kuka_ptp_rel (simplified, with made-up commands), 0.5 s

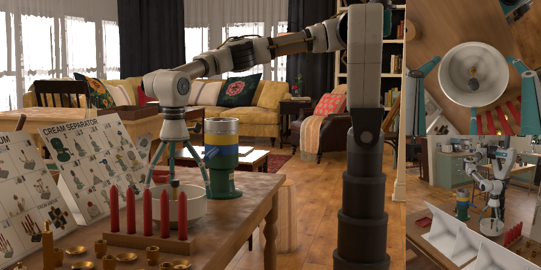R joints 81 -11 -100 54 -93 77 131, 501 232 91, 0 0 -100, -42 91 0, 175, tips 0 -97 199, 83 49 199, -84 49 199. Torso joints 406. Base. Camera 63 1535 457, 26 -95 -15, -96 -26 -1

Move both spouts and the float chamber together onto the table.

PTP_REL {A1 8.38, A2 7.22, A3 4.54, A4 12.36, A5 4.09, A6 6.66, A7 3.69}
GRIP(174.4)
SET_thumb({thumb_x 0.0, thumb_y -3.4, thumb_z -2.2})
SET_index({index_x 3.1, index_y 1.5, index_z -1.8})
SET_middle({middle_x -4.0, middle_y 2.0, middle_z -2.0})
